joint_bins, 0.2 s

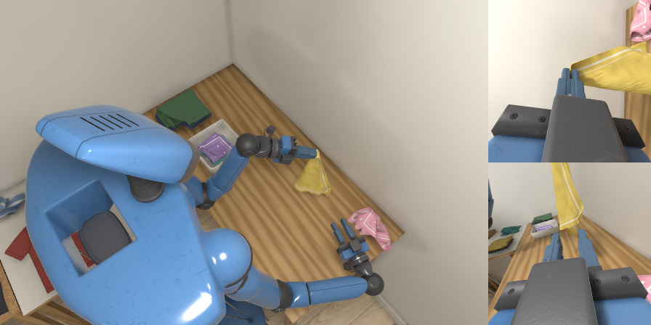R joints 29 16 75 94 -105 -87, 529 -218 1017, 24 97 7, 97 -24 -3, 28. L joints -24 17 136 10 -84 -95, 546 -28 1230, 78 -52 -34, -28 19 -94, 2. Torso joints 711. Base. Camera -26 -515 2378, 28 44 -85, 80 -60 -5

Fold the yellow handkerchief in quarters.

122 114 146 128 152 143 75 128 128 128 128 128 128 13 128 128 128 128
